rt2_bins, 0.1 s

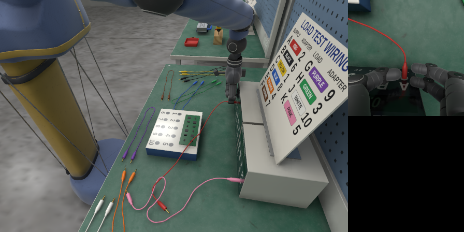R 868 -142 866, 5 -1 -100, 18 98 0, 18, tips 0 -21 159, 15 19 160, -15 19 160. Base. Camera 640 -906 1416, -5 76 -65, 100 2 -5

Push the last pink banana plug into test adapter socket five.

0 124 129 146 129 129 129 222 128 128 128 128 128 128 128 128 128 128 128 128
